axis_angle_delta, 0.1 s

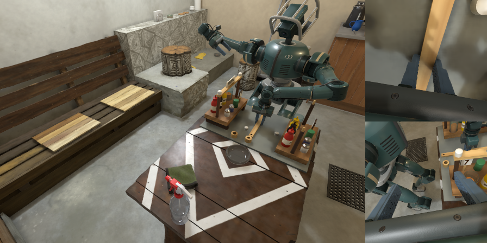R 325 -257 340, -25 79 -57, 95 30 0, 92. L 445 121 25, 0 0 -100, 20 -98 0, 23. Base. Camera 1406 485 784, -52 -58 -63, -73 68 -3

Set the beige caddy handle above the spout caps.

left position: 0.0 0.1 0.2; gripper: 1.7
base: 0.0 0.0 0.0
